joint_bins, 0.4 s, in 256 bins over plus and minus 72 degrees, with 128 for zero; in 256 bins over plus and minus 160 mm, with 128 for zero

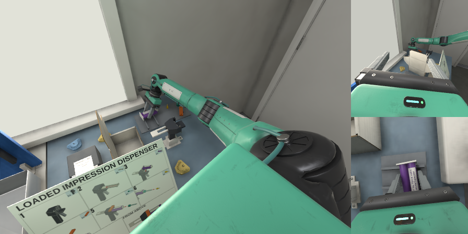R joints 50 31 -37 48 -103 86 -83, 719 -343 35, -1 50 -86, 99 -11 -8, 46. L joints 32 49 -11 117 110 -58 137, 554 201 434, 33 -93 -17, -94 -30 -17, 110. Torso joints 706. Base. Head -40 47. Camera 117 -51 697, 52 -44 -73, -64 -77 0

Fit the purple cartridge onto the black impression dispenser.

128 129 128 130 128 129 129 91 128 128 128 128 128 128 128 255 128 128 128 128 128 128
